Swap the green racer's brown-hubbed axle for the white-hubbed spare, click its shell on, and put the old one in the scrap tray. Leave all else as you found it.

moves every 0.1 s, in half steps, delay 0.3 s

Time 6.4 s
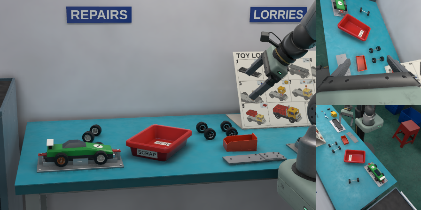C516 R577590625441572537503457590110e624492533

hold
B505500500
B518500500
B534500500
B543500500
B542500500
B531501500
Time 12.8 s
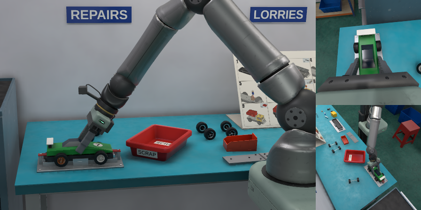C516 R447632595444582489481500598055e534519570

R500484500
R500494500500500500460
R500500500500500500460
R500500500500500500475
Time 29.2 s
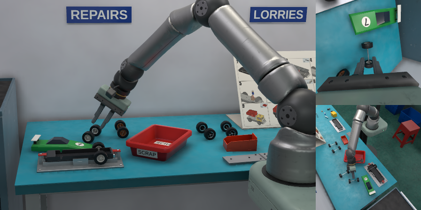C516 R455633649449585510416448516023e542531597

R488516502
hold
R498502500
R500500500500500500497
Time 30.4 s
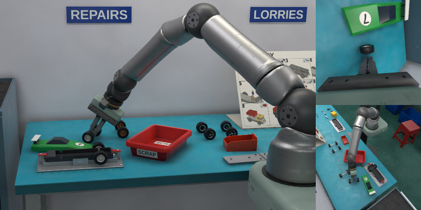C516 R450642650449586510416448516006e537539599

R500484500
R500470498
R497460482501498496507
R492456463501494492500
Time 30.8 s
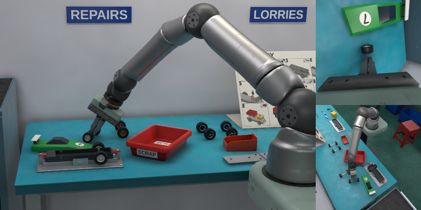C516 R450642650449586510416448517003e537538599

R483468436500488486500
R479486414500484478500
R475496403500482474500
R475494401500480476500
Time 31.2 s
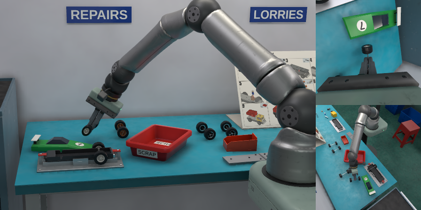C516 R449635648451586509415450515002e536533593

R477494402500480476500
R477494400500482476500
R475496401500482476500
R477494402500480476500
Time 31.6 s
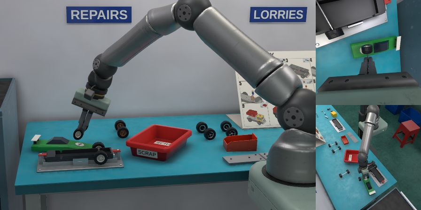C516 R443631626466594503406466502002e528531580

R479494410502482475500
R483498424501484480500
R487508449500490488500
R494514475499496494500
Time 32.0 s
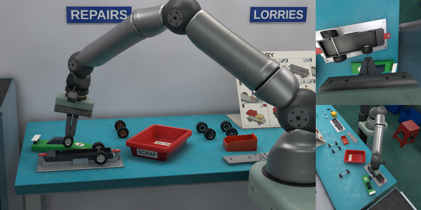C516 R438630605484599499402484488002e520533568

R498512490
hold
hold
hold
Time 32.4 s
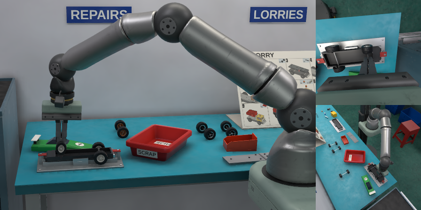C516 R435631593495600499402495481002e515537562

R500508500
R500516498
R500524498
R500528500
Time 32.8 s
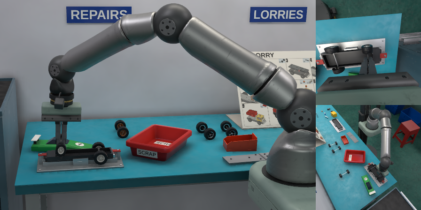C516 R435632592495600499402495480002e515537562

R500526500
R500520500500500502510
R500510500
R500502500500500500500
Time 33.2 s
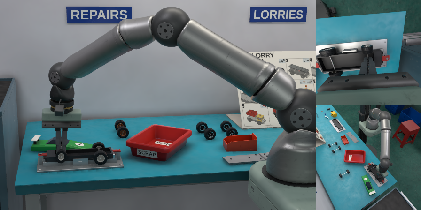C516 R435637592495600499402495480002e514539562

hold
hold
hold
hold
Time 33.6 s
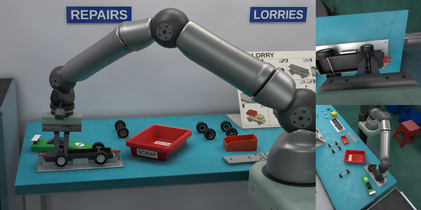C516 R435639592495600499402494480012e513540562

hold
hold
hold
hold
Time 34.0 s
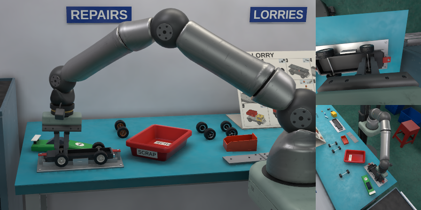C516 R435639592495600499402494480012e513540562

hold
hold
R500484500
R498466502500502500500
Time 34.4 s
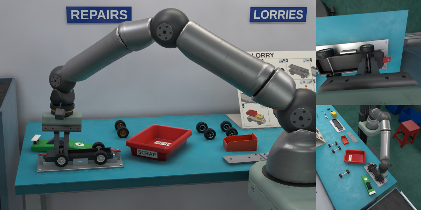C516 R435639592495600499402494480012e513540562

R498452513496510503500
R498450523493522505500
R499464529486544511500
R496484525478562514540
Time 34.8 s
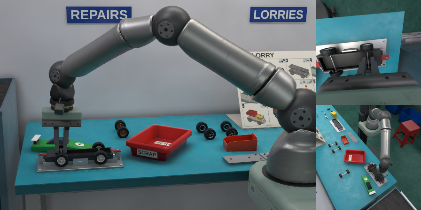C516 R435636592495600499402494481012e514538562

R496496533474570517540
R493498540475572519540e523490539
R493498544475572519533
R493498544475570519500
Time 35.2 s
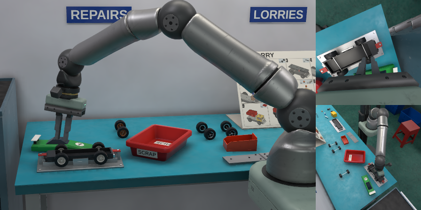C516 R434628599483598490403486520030e518535566

R493498542475570519500
R496498545474572517500
R496496547474572517500
R496496547477570518500
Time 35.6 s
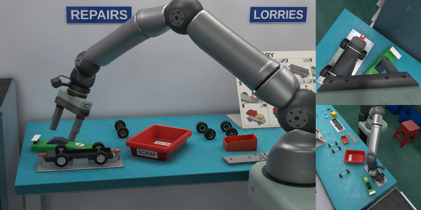C516 R433628608463592486431483570078e523533573

R495498541478566516500
R498502533480558514500
R498514527487536508500
R500522522
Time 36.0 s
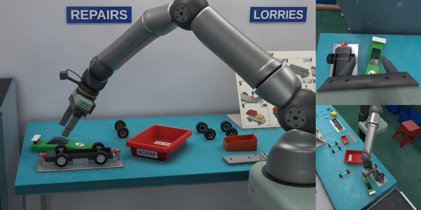C516 R432627618446584495480493598078e526530576

R498516514
hold
R500500498
hold
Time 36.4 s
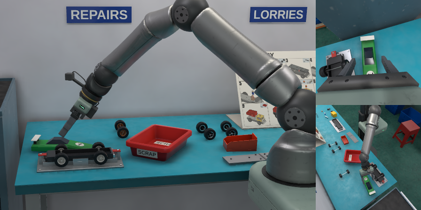C516 R432630624441581501502500600078e527531578

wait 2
R498516500
R494532499
R490546500
R487548498500500502500
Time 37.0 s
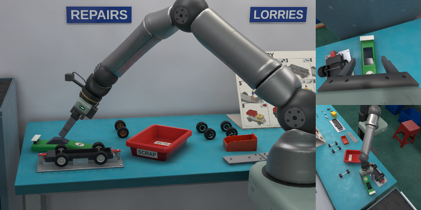C516 R432630624441581501501500600078e526532579

R492540499
R496526501
R498512500
R498504500
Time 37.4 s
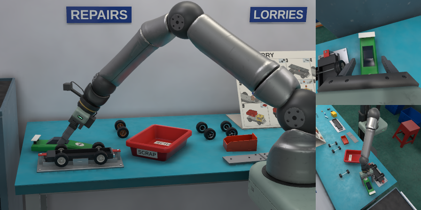C516 R430639624441581501501500600078e524537582

hold
R500500500500500500460
R500500500500500500460
R500500500500500500460
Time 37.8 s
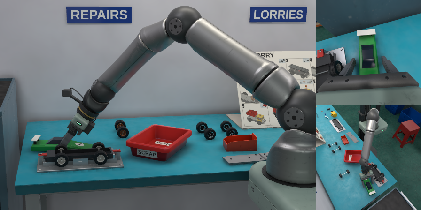C516 R429643624441581501501500600078e523540583

R500500500500500500490
R500498500500500500490
R500486500500500500490
R500470498
R505446493
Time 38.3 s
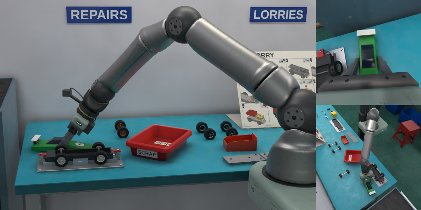C516 R429643624441581501501500600055e523540583

R511430484500498500500
R527438459500490500500
R541460434500484500500
R551480420500482500500
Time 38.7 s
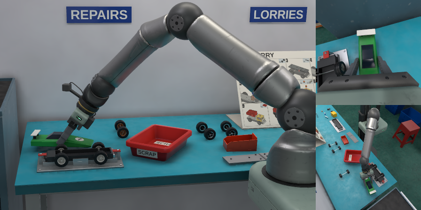C516 R429636623441581501501500600055e524536581

R555494416500482498500
R552500422500482498500
R545502431500484500500
R529512454500490500500
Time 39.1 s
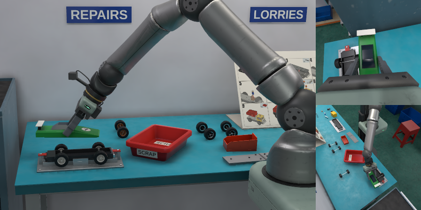C516 R438626610441580495492499600055e533523576

R515522479
R505518493
hold
hold
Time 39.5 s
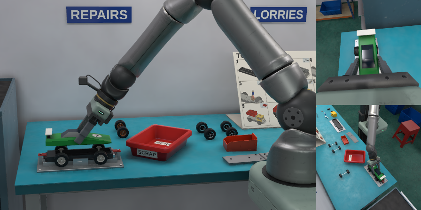C516 R447627596442581489481499598055e540517575

R500504500
R500510500
R500518500
R500524500
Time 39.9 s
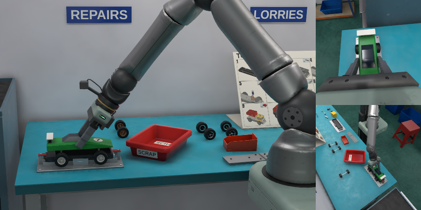C516 R447630595442581489481499598055e540517576

R500524500
R500520500
R500520500
R500526500e498516523
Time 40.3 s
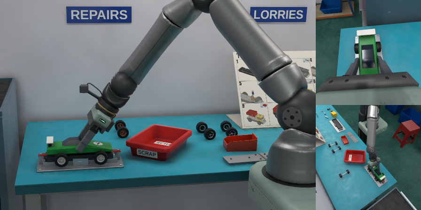C516 R447633595442581489481499598055e539519578

R500520500
R500512498
R500504498
R500498498
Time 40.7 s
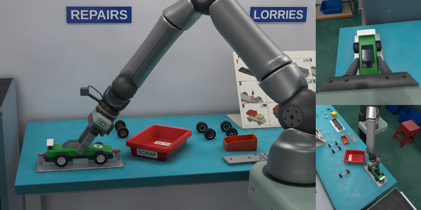C516 R447634595441580489481500598055e539521581

R500496498
hold
hold
R500500500500500500500
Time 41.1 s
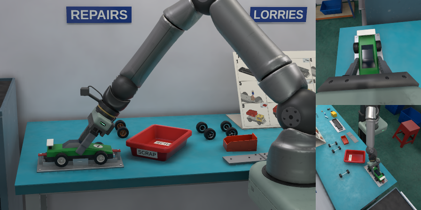C516 R447634595441580489481500598055e539521581

hold
hold
hold
R500500500500500500525
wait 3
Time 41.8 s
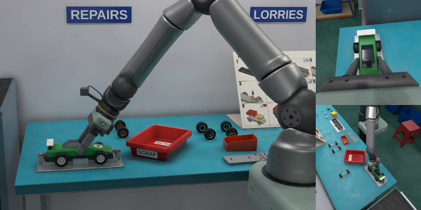C516 R447634595441580489481500598055e539521581

R502494500
R504476499500498498500
R507456505
R514436520
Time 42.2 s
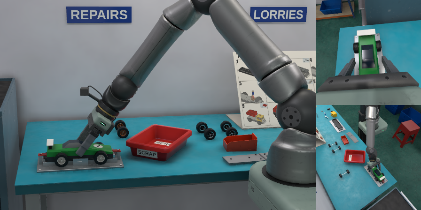C516 R447634595441580489481500598080e539521581

R524436547
R533458575
R537484595
R536496603
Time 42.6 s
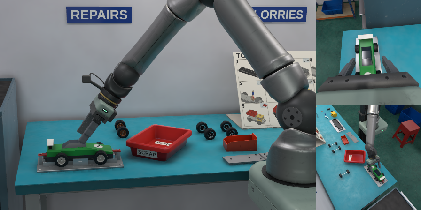C516 R450623598442581488480500598080e542515575

R536500603500500502530
R536502603
R536500603
R536500603
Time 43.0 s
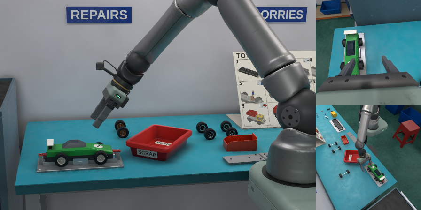C516 R458620619442581488480500598081e546515580

R538502603
R536502603
R535512597
R531534586
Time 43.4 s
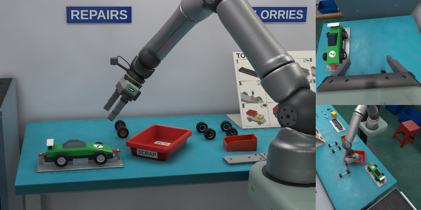C516 R465620639442580488480500598110e548520590

R524548567
R513544538
R505532517500500500500
R501516506
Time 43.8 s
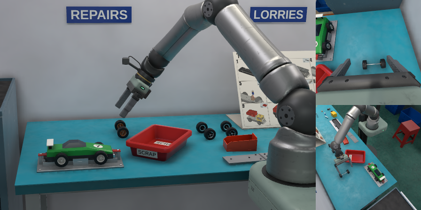C516 R474625662442580488480500598110e549530601

hold
hold
hold
R498514498
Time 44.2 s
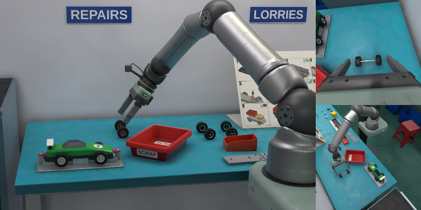C516 R475631665442580488480500598110e549536606

R495532497
R493546495
R491550497
R493540497
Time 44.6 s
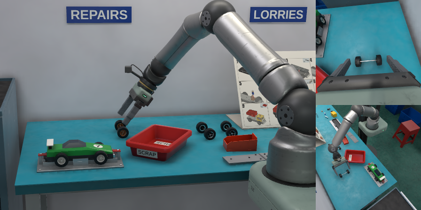C516 R475633665442580488480500598110e548537606

R496526499
R498512498
hold
hold
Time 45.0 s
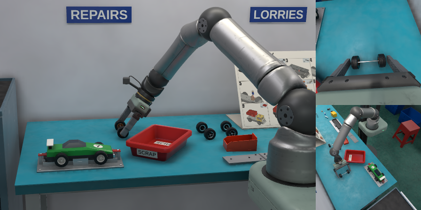C516 R473642664442580488480500598110e547542609

R500500500500500500470
hold
hold
hold
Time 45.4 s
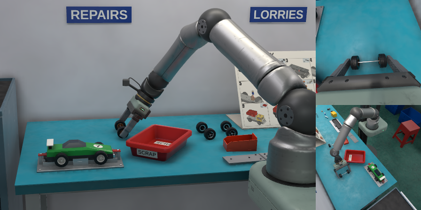C516 R473643664442580488480500598110e546543609

R500498500
R500484500
R500468498
R509446490e517460483
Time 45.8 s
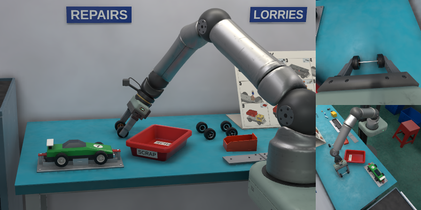C516 R473643664442580488480500598083e546543609

R519432479500502500500
R539444457500508498500
R556470438499512496500
R565486428501514496500
